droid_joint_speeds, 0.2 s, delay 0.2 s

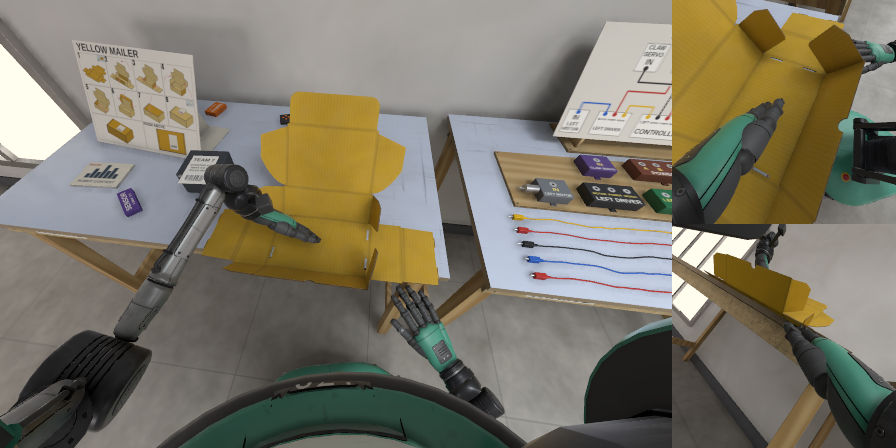R joints -34 -1 15 83 133 -58 -142, 262 -194 673, 69 34 -64, 58 28 77, 30, tips 56 104 74, 27 143 97, 4 153 102, -17 145 97, -40 123 85. L joints 26 18 -27 94 50 -100 -12, 392 90 821, -53 10 -84, -50 76 40, 30, tips 55 -104 74, 27 -144 97, 5 -153 102, -18 -145 97, -40 -123 85. Torso joints 293. Base. Head -5 50. Camera 106 -6 1338, 58 -6 -81, -9 -100 1

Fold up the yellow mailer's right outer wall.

[0.00, 0.29, 0.00, 0.31, -0.25, 0.02, 0.04, 0.69, 0.000, 0.000, 0.000, 0.000, 0.000, 0.000, -0.001, 0.005, -0.002, 0.000, 0.000, 0.000, 0.000, 0.000, 0.000, 0.00, 0.00, 0.00, 0.00, 0.00, 0.00, 0.00, 0.69, 0.000, 0.000, 0.000, 0.000, 0.000, 0.000, -0.006, -0.001, -0.001, 0.000, 0.000, 0.000, 0.000, 0.000, 0.000, 0.000, 0.000, 0.000, 0.00, 0.00, 0.00]
